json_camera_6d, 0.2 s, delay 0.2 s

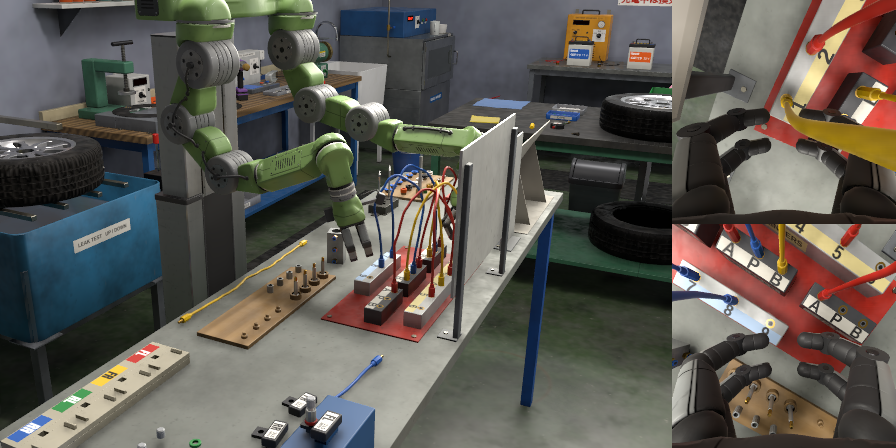R 57 73 1634, 26 90 36, 12 34 -93, 27, tips 19 -22 130, 18 21 131, -18 22 130, -18 -22 131. L 341 46 1828, -1 98 20, -100 -2 3, 28, tips 19 22 130, 18 -22 130, -18 -22 131, -18 22 131. Base. Camera 720, 1 -94 -34
{"right": {"position": [0.057, 0.073, 1.634], "rotation": [0.959, -0.283, 0.021, 0.120, 0.337, -0.934], "gripper": 0.027, "thumb": [0.019, -0.022, 0.130], "index": [0.018, 0.021, 0.131], "middle": [-0.018, 0.022, 0.130], "ring": [-0.018, -0.022, 0.131]}, "left": {"position": [0.341, 0.046, 1.828], "rotation": [-0.034, 0.199, -0.979, -0.999, -0.015, 0.032], "gripper": 0.028, "thumb": [0.019, 0.022, 0.130], "index": [0.018, -0.022, 0.130], "middle": [-0.018, -0.022, 0.131], "ring": [-0.018, 0.022, 0.131]}, "base": [0.000, 0.000, 0.000]}

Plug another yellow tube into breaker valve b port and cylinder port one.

{"right": {"position": [0.056, 0.073, 1.634], "rotation": [0.959, -0.283, 0.022, 0.120, 0.336, -0.934], "gripper": 0.027, "thumb": [0.019, -0.022, 0.130], "index": [0.018, 0.021, 0.131], "middle": [-0.018, 0.022, 0.130], "ring": [-0.018, -0.023, 0.131]}, "left": {"position": [0.362, 0.008, 1.851], "rotation": [0.021, 0.137, -0.990, -1.000, -0.001, -0.022], "gripper": 0.028, "thumb": [0.019, 0.022, 0.130], "index": [0.018, -0.022, 0.130], "middle": [-0.018, -0.022, 0.131], "ring": [-0.018, 0.022, 0.130]}, "base": [0.000, 0.000, 0.000]}
